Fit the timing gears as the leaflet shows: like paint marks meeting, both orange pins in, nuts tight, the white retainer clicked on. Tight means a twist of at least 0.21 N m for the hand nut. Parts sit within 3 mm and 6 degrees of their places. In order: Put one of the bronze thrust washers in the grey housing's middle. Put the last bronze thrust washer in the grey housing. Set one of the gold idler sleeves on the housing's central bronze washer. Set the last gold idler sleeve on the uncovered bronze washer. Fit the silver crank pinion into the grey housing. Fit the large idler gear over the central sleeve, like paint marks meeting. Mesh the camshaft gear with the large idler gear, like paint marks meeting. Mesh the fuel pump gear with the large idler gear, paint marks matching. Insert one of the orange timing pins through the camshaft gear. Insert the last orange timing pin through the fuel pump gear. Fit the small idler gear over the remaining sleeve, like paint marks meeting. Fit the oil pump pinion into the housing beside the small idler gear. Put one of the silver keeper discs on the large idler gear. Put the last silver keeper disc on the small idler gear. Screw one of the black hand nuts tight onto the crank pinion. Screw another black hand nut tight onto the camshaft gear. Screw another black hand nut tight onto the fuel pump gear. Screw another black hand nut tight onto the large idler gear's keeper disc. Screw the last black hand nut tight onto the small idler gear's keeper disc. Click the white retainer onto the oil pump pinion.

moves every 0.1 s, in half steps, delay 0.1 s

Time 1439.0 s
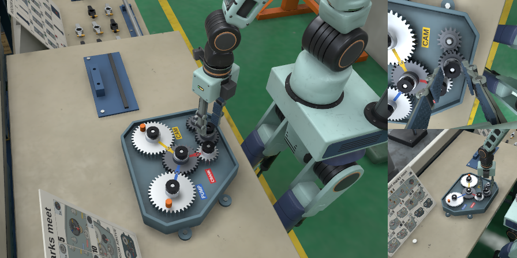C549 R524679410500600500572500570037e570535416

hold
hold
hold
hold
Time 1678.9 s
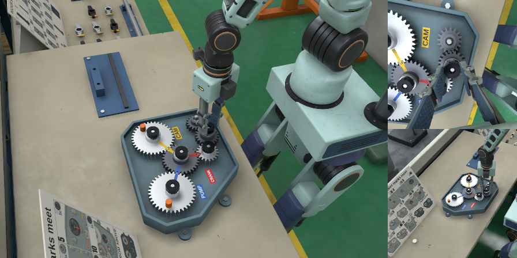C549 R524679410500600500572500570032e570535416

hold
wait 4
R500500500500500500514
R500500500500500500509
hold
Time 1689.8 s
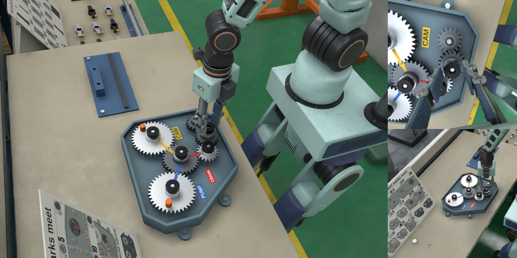C549 R524679410500600500572500570040e570535416

hold
hold
hold
hold
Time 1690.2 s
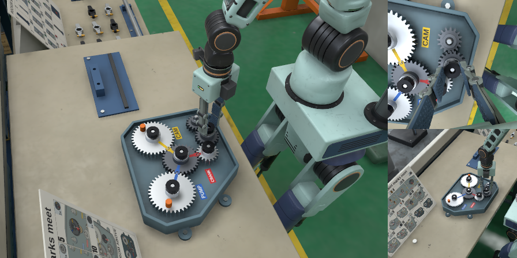C549 R524679410500600500572500570032e570535416

hold
hold
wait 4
R500500500500500500514
R500500500500500500509
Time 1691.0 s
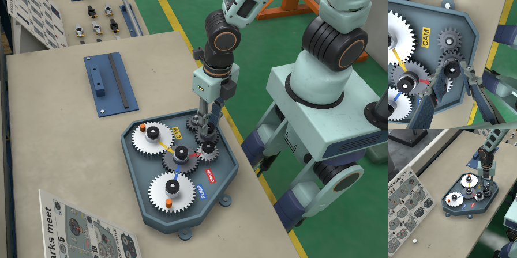C549 R524679410500600500572500570032e570535416

hold
hold
hold
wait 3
R500500500500500500478
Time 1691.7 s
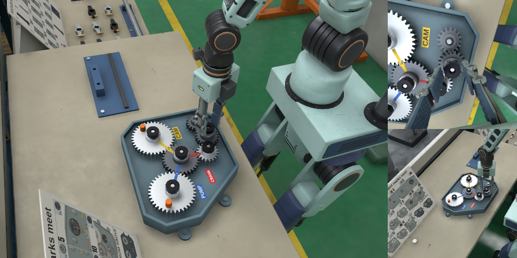C549 R524679410500600500572500570040e570535416

hold
hold
hold
hold
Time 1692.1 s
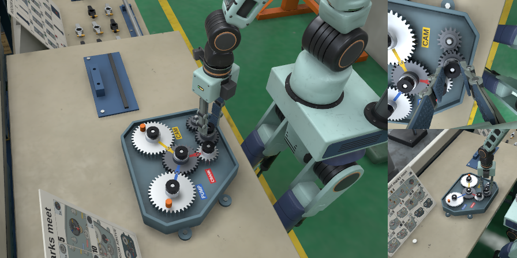C549 R524679410500600500572500570032e570535417

hold
hold
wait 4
R500500500500500500515
R500500500500500500509
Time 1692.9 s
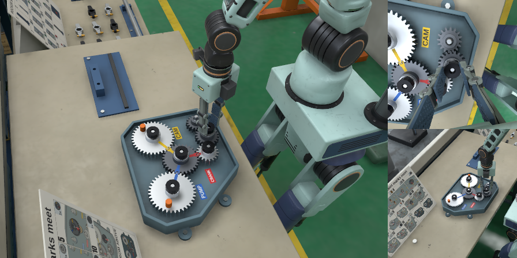C549 R524679410500600500572500570031e570535416

hold
hold
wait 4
R500500500500500500478
hold
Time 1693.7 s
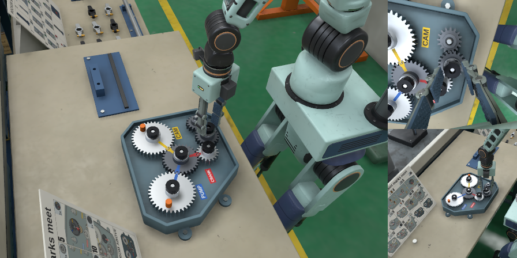C549 R524679410500600500572500570040e570535416

hold
hold
hold
hold
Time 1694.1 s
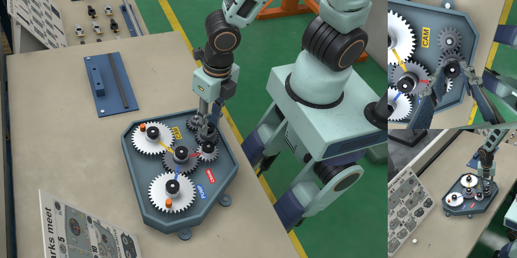C549 R524679410500600500572500570032e570535416

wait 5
R500500500500500500514
R500500500500500500509
hold
hold
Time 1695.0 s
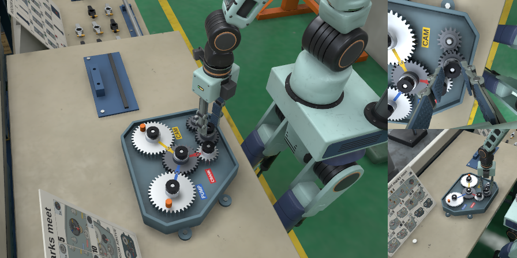C549 R524679410500600500572500570040e570535416

hold
hold
hold
hold
R500500500500500500478
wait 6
